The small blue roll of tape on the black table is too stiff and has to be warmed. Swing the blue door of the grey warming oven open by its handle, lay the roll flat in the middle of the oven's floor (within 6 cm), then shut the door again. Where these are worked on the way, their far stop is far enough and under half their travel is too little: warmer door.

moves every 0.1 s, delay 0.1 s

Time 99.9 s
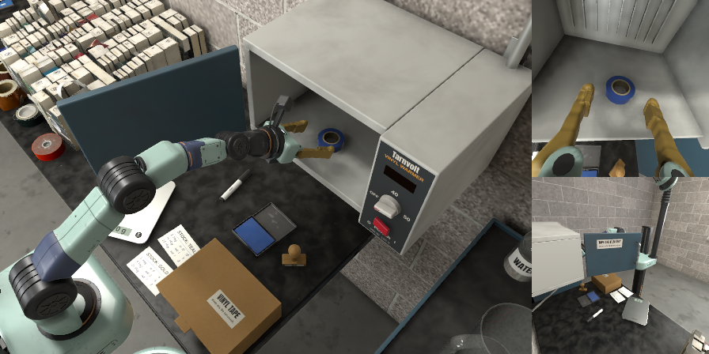C553 R517673411572550548555501417079e435631352

R461466486499502504489
R463463490500502503500
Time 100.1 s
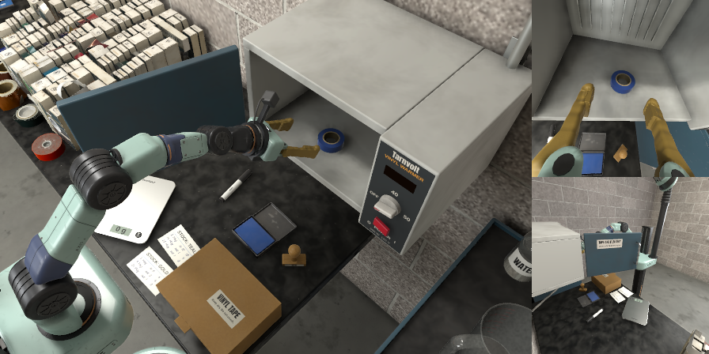C553 R509667408571552547555502416079e429623348

R465461492501503502479
R466459494501503502500
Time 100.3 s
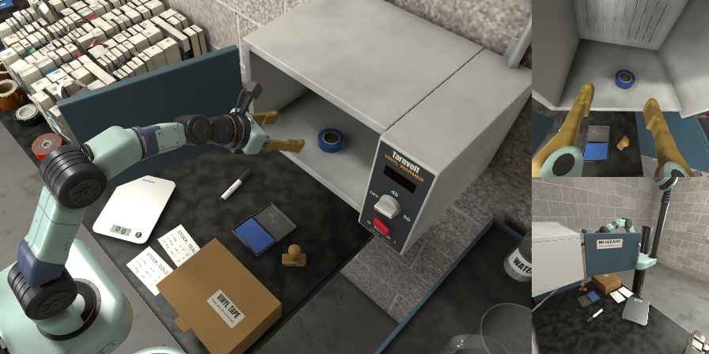C553 R501659406570554546553503415079e422617345

R466457496501503502476
R466457497502502501500
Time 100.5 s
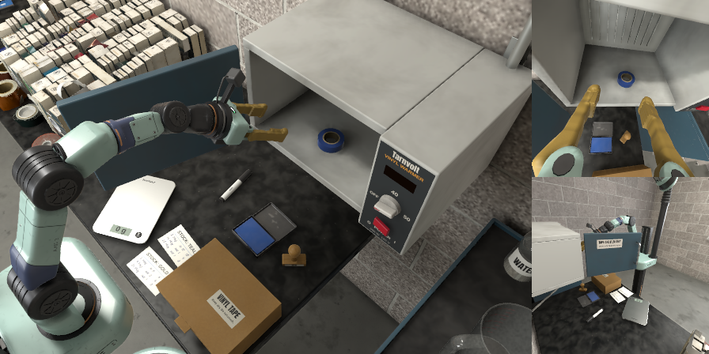C553 R493651404571554545551504414057e416613341

R466457497502502500490
R465458498503502500500
